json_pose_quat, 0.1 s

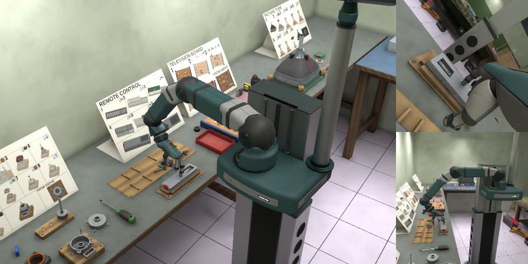R -31 -460 40, 19 4 -98, -5 100 3, 50, tips 15 4 124, 17 93 125, 6 44 74. Base. Camera 1134 671 1369, -63 -53 -57, -65 76 1
{"arm": {"position": [-0.031, -0.460, 0.040], "rotation": [0.094, -0.023, 0.995, 0.019], "gripper": 0.050, "thumb": [0.015, 0.004, 0.124], "index": [0.017, 0.093, 0.125], "middle": [0.006, 0.044, 0.074]}, "base": [0.000, 0.000, 0.000]}

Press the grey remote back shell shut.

{"arm": {"position": [-0.039, -0.457, 0.027], "rotation": [0.095, -0.020, 0.995, 0.001], "gripper": 0.048, "thumb": [0.015, 0.003, 0.124], "index": [0.014, 0.088, 0.124]}}
